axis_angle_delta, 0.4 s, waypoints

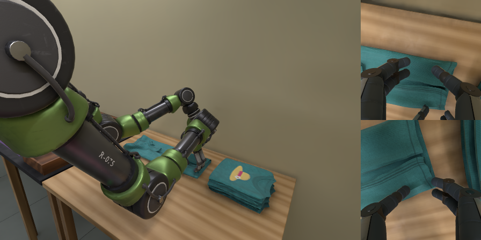R 596 83 49, 13 2 -99, 20 -98 0, 37, tips 0 -28 145, 12 26 147, -12 27 147. L 684 182 79, 11 17 -98, 47 -88 -10, 37, tips 0 27 145, 12 -27 146, -12 -27 147. Base. Camera 117 -500 557, 53 76 -38, 83 -56 3

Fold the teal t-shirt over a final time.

right position: 0.0 0.0 -0.8; rotation: -0.07 0.13 0.99 0.6; gripper: 3.7; thumb: 0.0 0.0 0.0; index: 0.0 0.0 0.0; middle: 0.0 0.0 0.0
left position: 1.3 -4.5 -0.5; rotation: -0.64 0.32 0.70 15.9; gripper: 3.8; thumb: 0.0 0.1 0.0; index: 0.0 -0.1 0.0; middle: 0.0 0.0 0.0
base: 0.0 0.0 0.0
